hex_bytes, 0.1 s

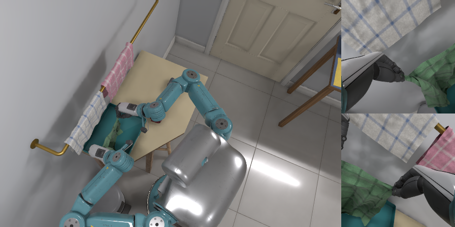R -134 1159 483, -40 92 0, -83 -36 41, 0, tips 14 40 125, 22 50 125, 5 52 125. L -213 1158 299, -15 98 15, 94 19 -28, 0, tips 16 -41 126, 22 -54 126, 5 -46 125. Base. Camera 2213, 9 91 40, 100 -10 0

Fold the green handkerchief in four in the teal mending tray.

80B81A7987F3807801FFF80080080080080080080080080081380179380A8187FAFFF800800800800800800800800800800800800
